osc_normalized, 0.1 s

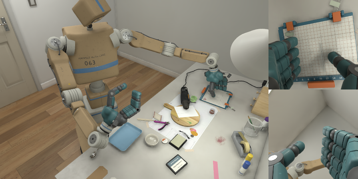R 609 21 1105, -25 72 65, 46 68 -57, 43, tips 0 -36 180, 43 33 184, 14 33 184, -14 33 184, -43 33 184. L 518 794 801, 23 24 -94, 36 -92 -15, 74, tips 0 52 180, 43 -48 184, 14 -48 184, -14 -48 184, -43 -48 184. Camera 1215 -252 1605, -72 36 -59, 44 90 0

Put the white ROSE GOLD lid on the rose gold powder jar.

[0.000, 0.000, 0.000, 0.000, 0.000, 0.000, 0.44, 0.000, 0.000, 0.000, 0.000, 0.000, 0.000, 0.000, 0.000, 0.000, 0.000, 0.000, 0.000, 0.000, 0.000, 0.000, -0.047, 0.025, 0.002, -0.003, 0.002, -0.011, 0.06, 0.000, 0.000, 0.000, 0.000, 0.000, 0.000, 0.000, 0.000, 0.000, 0.000, 0.000, 0.000, 0.000, 0.000, 0.000]
